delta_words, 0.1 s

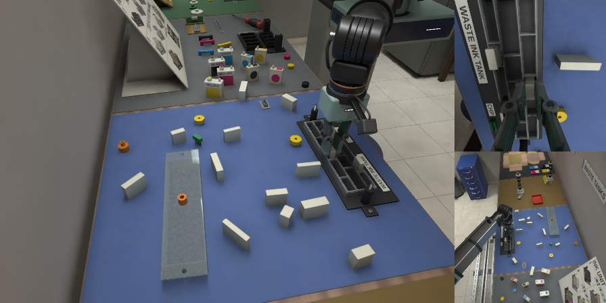R 208 438 502, 0 100 0, -98 0 -17, 11. Base. Camera 480, -2 66 75, 100 2 0

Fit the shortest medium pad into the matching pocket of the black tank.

R down 2 tipaway 0 open 11 B500500500
